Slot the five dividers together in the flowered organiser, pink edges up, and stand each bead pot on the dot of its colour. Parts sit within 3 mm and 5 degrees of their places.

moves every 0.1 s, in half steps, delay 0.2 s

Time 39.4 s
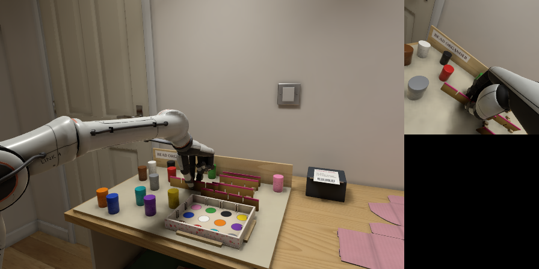C513 R486592457504599510541489591001t521555677i534577678m509578678r486557594l470556584e414535335

Rt501505498i499497498m500498499
Rt502519493i497491496m500493496r500500497l500500498
Rt504531487i496486494m499489493r500500496l501500496
Rt504533486i496484494m499486493r500500496l501501496
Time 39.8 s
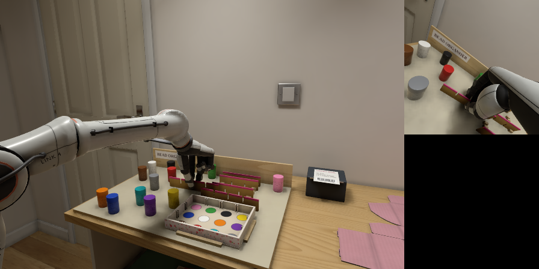C513 R486592457504599510541489591000t521556676i533575678m509576677r486557593l470556584e414535335

Ri497484493m499487493r500500496l501501496
Rr500500496l501501497
Ri496484493r500501496l500501497
Rr500501496l500501497
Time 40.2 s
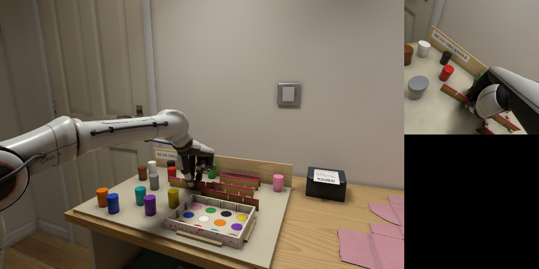C513 R486592457504599510541489591000t522557676i534574678m509575677r486557587l470557578e414535335

hold
R501494498r499501496l500501497
R501470496
R501444490
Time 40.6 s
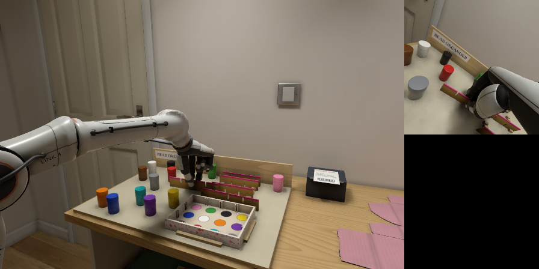C513 R486592457504599510541489591000t521557676i533574678m509575677r486558583l469558575e414535335

R508426465496500501500r500502498l500501498
R514430435492500504500
R520446412490500505500
R524470400487500506500
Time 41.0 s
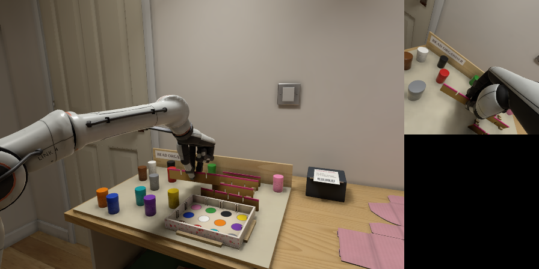C513 R488579450503600507541492591000t521557676i533574678m509576677r486560580l469560572e414535333

R527486393487500506500
R528496391485500505500
R525500392485500507500
R524504394485500507500
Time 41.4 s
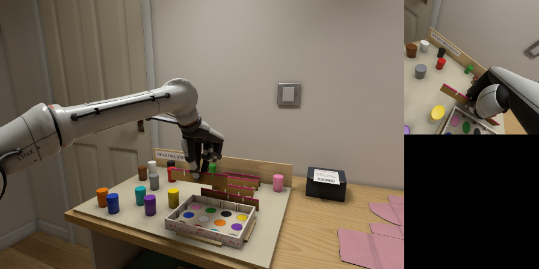C513 R494575427499600500541501591000t521557676i533574678m509575677r486560580l469560572e411534326

R526514397485500505500
R522528406487500506500
R514538435490500505500
R507540467
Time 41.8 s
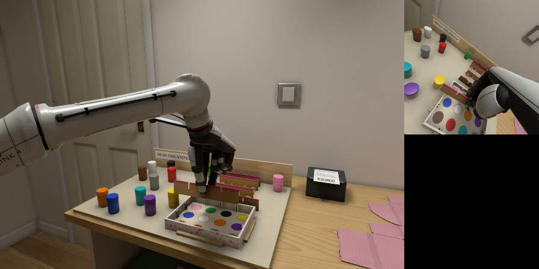C513 R499578405495600491541510591000t521557676i533574678m509576677r486560580l469560572e409533322

R502528488
R502508494496500501500
hold
R500500500
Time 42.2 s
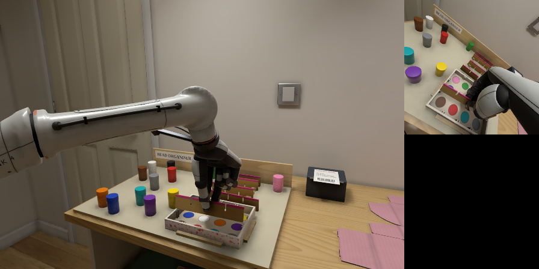C513 R500583401494599488541513590000t521557676i533574678m509576677r486560580l469560572e409533322

hold
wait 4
R499500502
hold
hold
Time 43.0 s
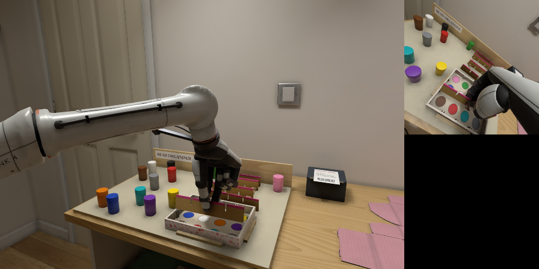C513 R500583401494599488541514590000t521557676i533574678m509576677r486560580l469560572e409533322

hold
R498500499500502500500
R500502500497506501500
R502504501497506501500
R502506501
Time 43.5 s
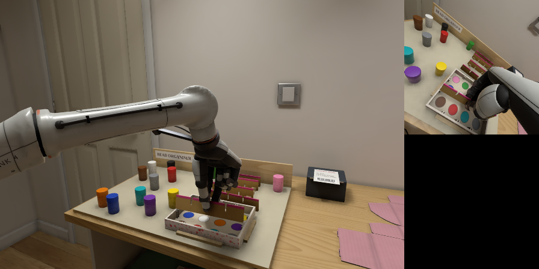C513 R500584401494599488542514590000t521557676i533574678m509576677r486560580l469560572e409533322

R500506500i497485493m498486492r499501499
R498506499
R499506502
hold
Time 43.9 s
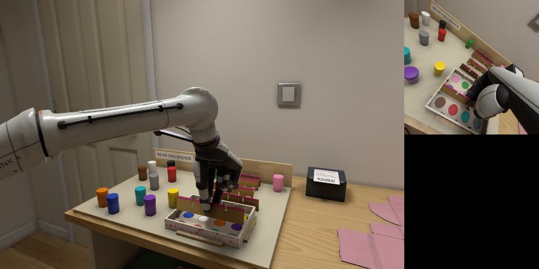C513 R500585401493599487544515589000t521557676i534574678m509576677r485561579l469560572e409533322

R501502503
R501502504500498500500
R501500504500496500500
hold
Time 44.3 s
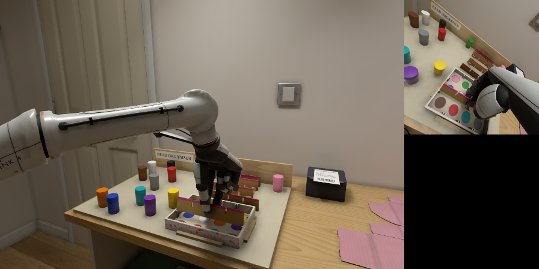C513 R500586402493599487544515589000t521557676i535574677m509575677r485561579l469560572e410533323

R500500500503500499500
R500500500503506499500
R501500498505508498500
R499500496510504495500
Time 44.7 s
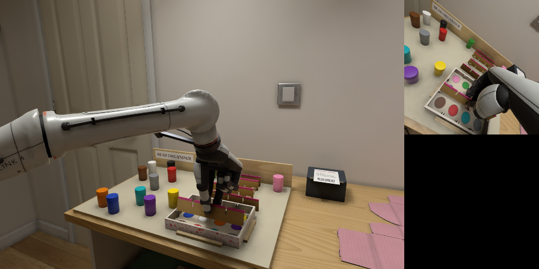C513 R500586402493599487543515589000t522557676i535574677m508575677r485561579l469560572e410533323

R496500492516500491500
R494500487523498489500
R493502485527498488500
R493502485525498488500
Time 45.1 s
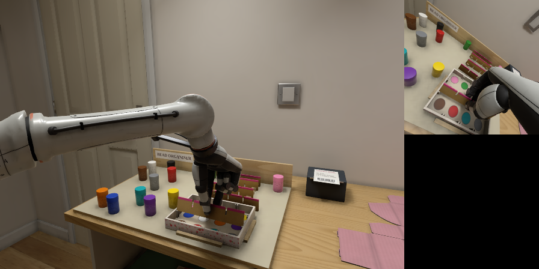C513 R500586402497600496546505589000t521557676i535574677m509576677r485561579l469560572e403533318

R495504490516500491500
R498506495505500498500
R500510500
R501510503495500502500
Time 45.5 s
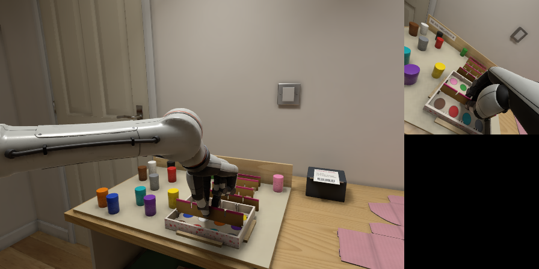C513 R499587400504599511545488589000t522557676i535574677m509576677r485561579l469560572e395533314

R499510502
R500510500
R500512500
R500510500
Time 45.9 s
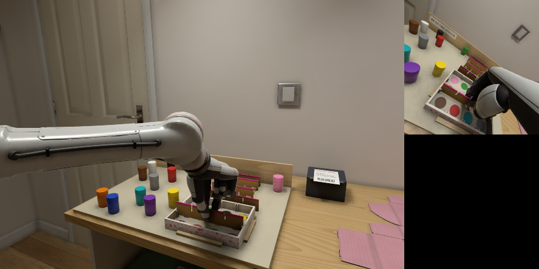C513 R500590400503600509545491589000t522557676i535574677m509576677r485561579l469560572e396533315

R498508499
hold
hold
R500502500t502516494i497492497m500493496
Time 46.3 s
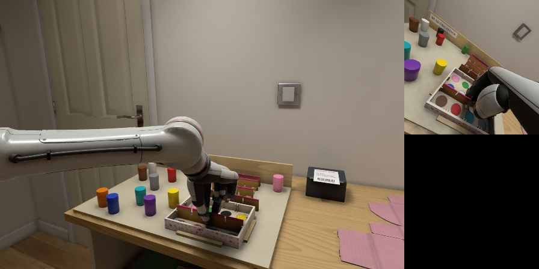C513 R500591400503600509545491589000t522558676i535574677m509576677r485561579l469560572e396533314

R500502500497500501500t500499500i500499500m500499500
Ri500501500m500501500
R500502500500500500500t500499500i500501500m499501500
Rt500499500i500502500m500502500
Rt500498500i500503500m500503500
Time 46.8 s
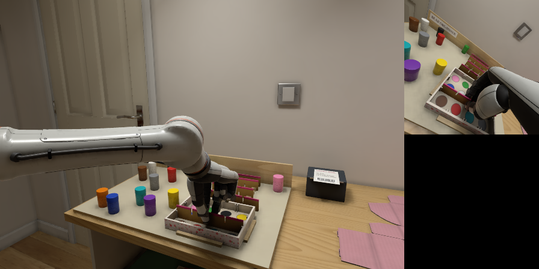C513 R500591400503600508545492589000t521555676i535576678m509577677r485561579l469560572e396533315

Rt500494500i500507500m500506500r500498505l501498504
Ri499506500l500499505
Rt500497500r500498510l500498504
R498494499i499502500l502497505
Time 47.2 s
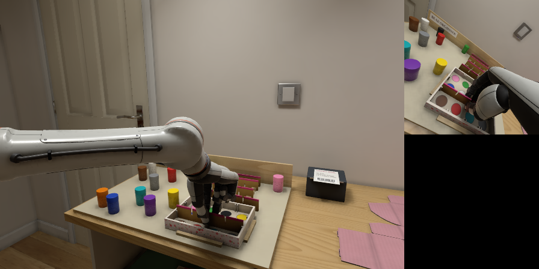C513 R500592400503600508545491589009t521551676i535581678m508582677r485559582l469559574e396533315

R498474499r500500505l502497505
R501454503r500500503l501500503
R512454521497500501500r500500503l500500503
R524466547492500504500
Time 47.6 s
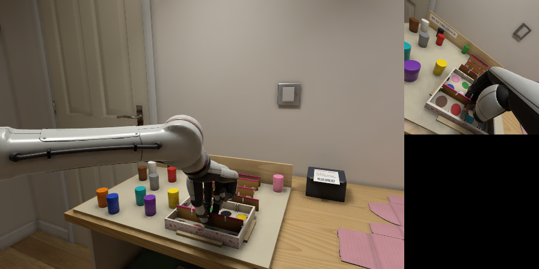C513 R500588400503600508545491589013t521549676i534584678m508584677r485558590l470555581e396533315

R540482573487500506500r500499502l500500503
R549494591485500507500l501500502
R550502594485500507500
R547502589487500506500
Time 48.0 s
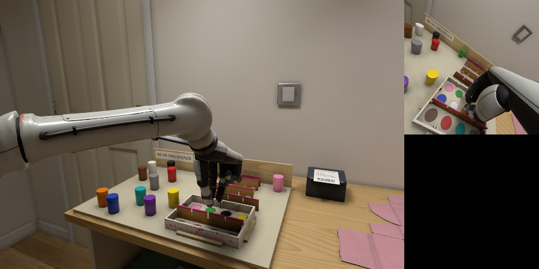C513 R506582412500600501545499589013t521549676i534584678m508584677r486557594l469556584e413534325

R538504573490500505500
R525510549492500504500
R512506525
R504500508
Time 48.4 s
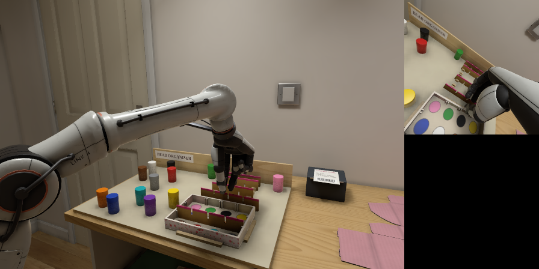C513 R515583429494599490545512589013t521549676i534584678m508584677r486557594l470556584e431541341

hold
hold
hold
hold
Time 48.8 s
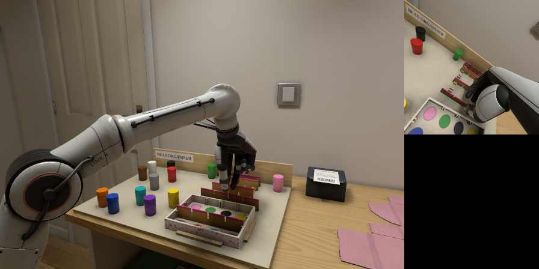C513 R516583431494599489545512589013t521549676i534584678m508584677r486557594l470556584e432542342

hold
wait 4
R499516496
R500534494
R501540496
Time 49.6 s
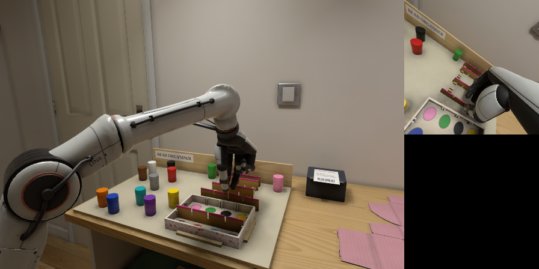C513 R516584431494599490545512589013t521549676i534584678m508584677r486557594l470556584e431541342

R500532500
R498518499
hold
hold
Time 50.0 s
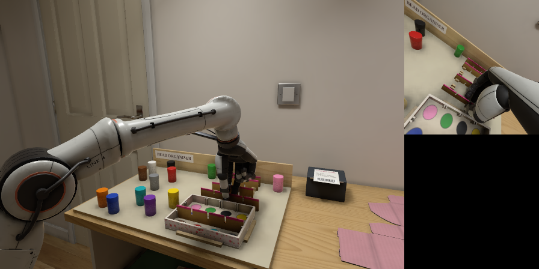C513 R516592431494599489545512589013t521549676i534584678m508584677r486557594l470556584e431541341

hold
Rt500501500i500498500m501499500
R499498497t500503500i500496500m501496500
Ri500496500
Rt500503500i500496500m500496500
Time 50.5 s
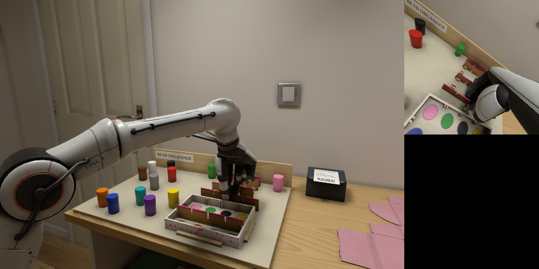C513 R516592430494599490545512589011t521550676i534582678m509582677r486557594l470556584e430540341

Rt500503500i500496500m500496500
Ri500495500m500496500
Rt500503500i500495500m500496500
Rt500501500m500496500
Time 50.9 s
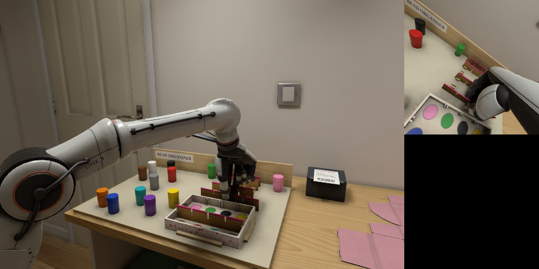C513 R516592430494599490545512589002t522554676i534577678m509577677r486557594l470556584e430540341

Rt501511497i498496498m499496498r500500498l500500499
Rt503524491i497491496m499491495r500500496l500500496
Rt504533485i496486493m498487492r500500496l501501496
Rt504530486i497485493r500500496l501501496
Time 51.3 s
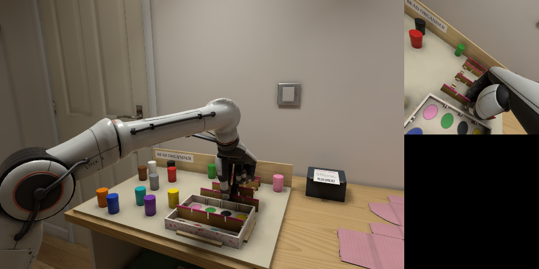C513 R516592430494599490545512589000t521556676i533575678m509575677r486557592l470556583e430540341

Rt504531487i497483493m499485492r500500496l501501496
Rt504530487r500501496
Rr500501496l500501497
R498494499i495485493r500501496l500501497
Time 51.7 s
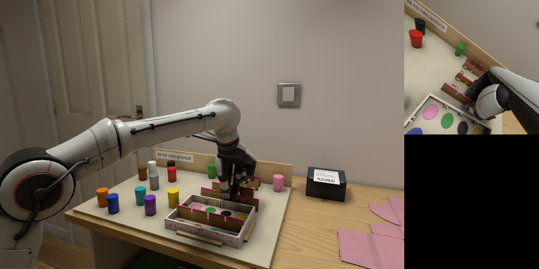C513 R516592430494599490545512589000t522557675i534574678m510575677r486557587l470557578e430540341

R498474499
R498454495498500499500r500501496l500501497
R486450478496498501500
R474460459495498502500
